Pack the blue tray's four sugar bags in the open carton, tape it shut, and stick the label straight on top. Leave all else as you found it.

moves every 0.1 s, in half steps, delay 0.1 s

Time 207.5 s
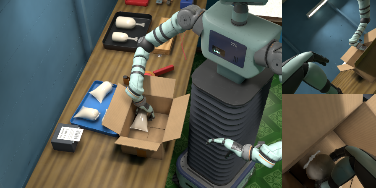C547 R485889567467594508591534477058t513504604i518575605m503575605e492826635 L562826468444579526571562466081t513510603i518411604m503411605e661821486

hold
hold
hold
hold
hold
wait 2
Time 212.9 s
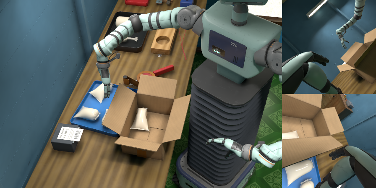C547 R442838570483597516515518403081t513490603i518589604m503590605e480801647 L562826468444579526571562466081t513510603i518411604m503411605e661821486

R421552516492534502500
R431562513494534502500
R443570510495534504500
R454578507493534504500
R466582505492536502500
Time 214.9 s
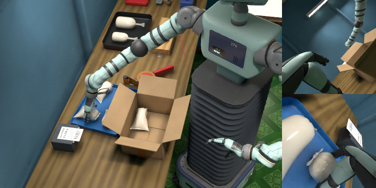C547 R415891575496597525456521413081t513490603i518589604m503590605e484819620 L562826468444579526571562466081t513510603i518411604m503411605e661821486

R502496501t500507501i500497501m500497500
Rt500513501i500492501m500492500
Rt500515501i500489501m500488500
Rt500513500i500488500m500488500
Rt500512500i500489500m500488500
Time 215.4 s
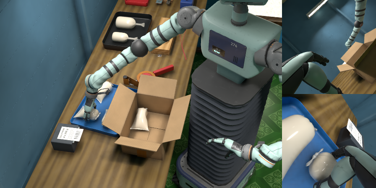C547 R415891575496597525456521413069t513501605i518581606m503583605e484819620 L562826468444579526571562466081t513510603i518411604m503411605e661821486

Rt500512500i500488500m500488500
Rt500507500i500488500m500488500
Rt500501500i500489500m500488500
Rt500507499i500498500m500499499
Rt500516499i500496500m500499499
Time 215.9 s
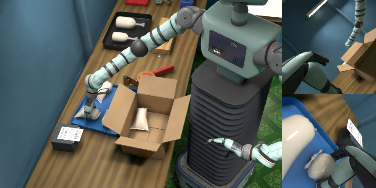C547 R415891575496597525456521413051t513505605i518568606m504569606e484819620 L562826468444579526571562466081t513510603i518411604m503411605e661821486

Rt501523497i500493499m500497498
hold
Rt501518497i500490499m500493499
Rt500516497i500490499m500492499
Ri500490499
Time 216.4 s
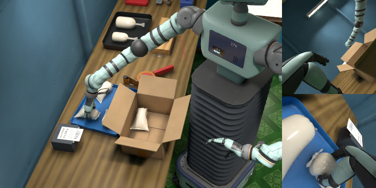C547 R415891575496597525456521413042t514515604i518568605m504571605e484819620 L562826468444579526571562466081t513510603i518411604m503411605e661821486

Rt500516497i500490499m500492499
hold
R502494499i500490499m500493499
Rt501516497m500493499
Rm500493499
Ri500490499m500493499
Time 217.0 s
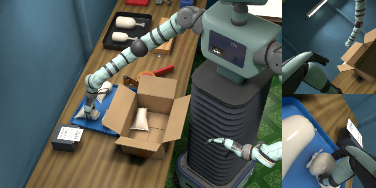C547 R415891575496597525456521413036t513518604i518565605m504568605e484819620 L562826468444579526571562466081t513510603i518411604m503411605e661821486

Rt501516496i499490498
Rm500493498
R500478500500496500500
R500448500500488500500t501515497m500493499
R501422502500480500500t501513497i500492499m500494499
R502404506500476500500i500493499
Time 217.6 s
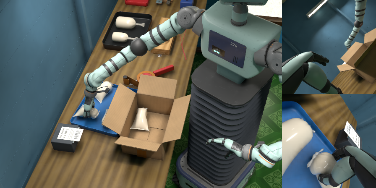C547 R415886574495597525460521411033t513519604i517563605m504566605e484818622 L562826468444579526571562466081t513510603i518411604m503411605e661821486

R505394505500472500500t500511498i501494499m500495499
R515390502502468499500t500509498i501495499
R529392498502466501500t500508499m500496500
R542396494500464500500
R556404491502462499500t500511498m500495499
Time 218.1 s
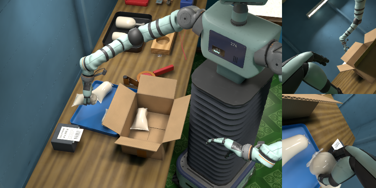C547 R418859575487596524486522403035t513518604i518564605m504566605e480809634 L562826468444579526571562466081t513510603i518411604m503411605e661821486

R567412487502462499500i500493499
R577422485502464499500
R584430481502464499500
R591438477501464498500t500511498
R594448474501464498500
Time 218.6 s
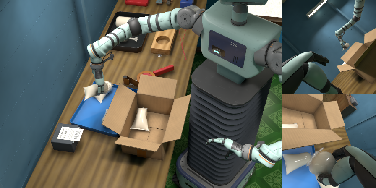C547 R436837570479596519520524405035t514517605i518564605m504566606e479801642 L562826468444579526571562466081t513510603i518411604m503411605e661821486

R597458469499464498500e495492495
R600466466499464498500e494498485
R600474464502464499500e492498477
R597482460502464499500i499494499
R592494458501462498500t500510498
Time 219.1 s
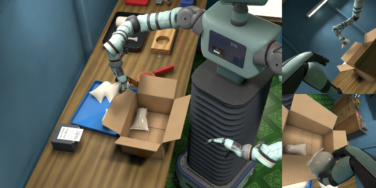C547 R462827561473595513550525417035t514517605i518564605m504566606e477798641 L562826468444579526571562466081t513510603i518411604m503411605e661821486

R586506457499462498500
R577520456500462500500
R564532455500464500500t500510498e508540440
R548550455502464499500t500511498i500493499e517552441
R529570456502464499500
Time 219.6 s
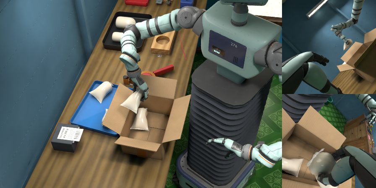C547 R483832549470595504576526440035t514518604i517564605m504566606e476804628 L562826468444579526571562466081t513510603i518411604m503411605e661821486

R511582459500466500500
R495590466498470501500
R492572479498480501500t500509498i500494499
R496532495t499508498m500496499
hold
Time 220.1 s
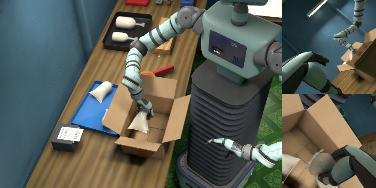C547 R486854538470595496590527465034t514519604i517564605m504566605e484817616 L562826468444579526571562466081t513510603i518411604m503411605e661821486

Rt499507499i500495500
R501496502t500509498i500494499
Rt500511498i500493499m500495499
hold
Rt500510498
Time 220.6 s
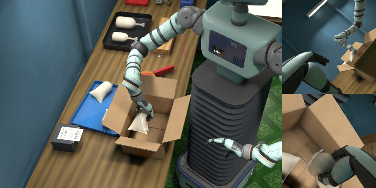C547 R485855538470595496590527465034t514519604i517564605m504566605e484818616 L563826468444579526571562466081t513510603i518411604m503411605e661821486

hold
Rt500507499i500495500m500496499
hold
hold
R491526496500496500500t500506499i500495499
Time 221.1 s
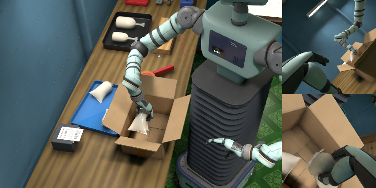C547 R485855538470595496590527465034t514519604i517565606m504566606e484818616 L563826468444579526571562466081t513510603i518411604m503411605e661821486

R481558491500494500500m500497499e524530483
R478570489500494500500t499505499i500496499e529536479
R479570491501494502500
R481568493t500509498i500493499m500495499
R486562496499496502500t500513498i500490499m500494499
